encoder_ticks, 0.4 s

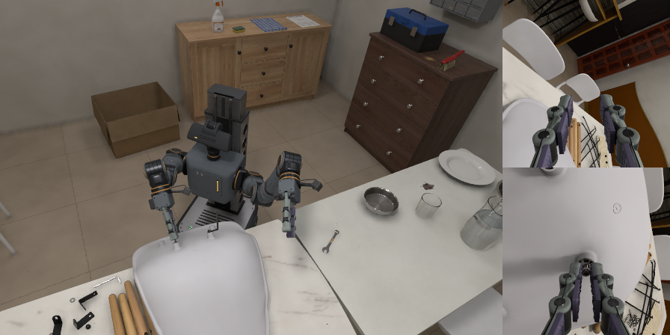R joints 113 -21 31 25 -96 101, 626 121 152, 50 53 -68, 70 22 68, 9. L joints 123 23 41 0 -87 -126, 599 495 343, 93 27 -25, 33 -33 88, 30. Torso joints 164. Camera 1198 553 1091, -71 -22 -67, -35 94 6
3337,1806,2398,2336,960,3196,9,3446,2304,2519,2044,1062,611,30,164

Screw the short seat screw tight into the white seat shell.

3341,1806,2391,2335,966,3842,7,3446,2304,2519,2044,1062,611,30,164
